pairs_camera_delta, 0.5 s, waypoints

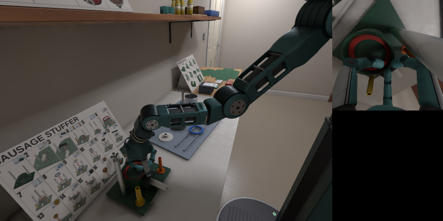R -77 230 622, 17 87 46, 98 -9 -18, 19, tips 0 -18 136, 15 9 137, -15 9 137. Base. Camera 1414, -5 -88 -47

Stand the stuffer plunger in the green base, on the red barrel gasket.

position x=-1 y=-23 z=-12 rotation rx=+0.0 ry=+0.4 rz=+0.2 grip=+4 thumb thumb_x=+0 thumb_y=+0 thumb_z=+0 index index_x=+2 index_y=+1 index_z=-1 middle middle_x=-2 middle_y=+1 middle_z=-1 | base forward=+0 left=+0 turn_left=+0.0
